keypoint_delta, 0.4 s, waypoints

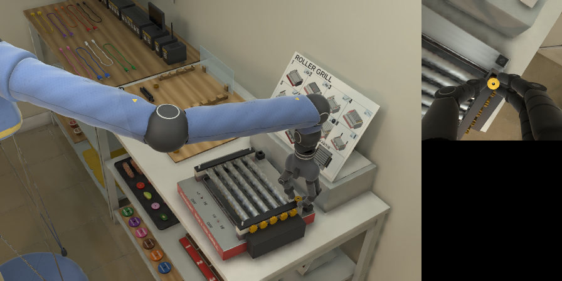R 283 1143 1115, 0 100 1, 82 0 -58, 18, tips 0 -21 176, 15 20 178, -15 19 178. Base. Camera 2160, 0 63 78, 100 0 0

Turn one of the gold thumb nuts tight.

R501500498481500471516500530t500494500i500505500m500507500 B500500500
